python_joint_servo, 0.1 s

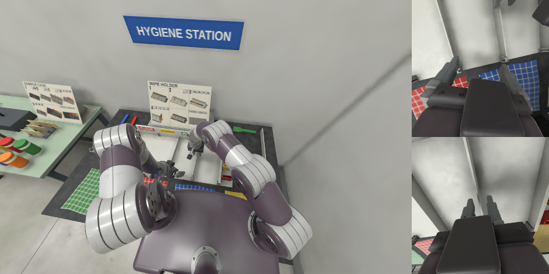R joints -42 63 16 67 -7 31 48, 438 137 71, 8 -1 -100, -1 -100 1, 31. L joints 31 -18 93 101 120 24 -173, 289 234 116, 40 -18 -90, -38 -92 2, 94. Torso joints 833. Base. Camera 14 14 873, 57 9 -82, 16 -99 0
right.servo_j([-0.738, 1.099, 0.280, 1.164, -0.115, 0.548, 0.846])
right.gripper.move(0.031)
left.servo_j([0.540, -0.306, 1.629, 1.771, 2.094, 0.427, -3.013])
left.gripper.move(0.094)
torso.move(0.833)
base.move(0.000, 0.000, 0.000)

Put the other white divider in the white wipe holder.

right.servo_j([-0.710, 0.990, 0.298, 1.252, -0.110, 0.552, 0.810])
left.servo_j([0.538, -0.307, 1.630, 1.770, 2.096, 0.426, -3.013])
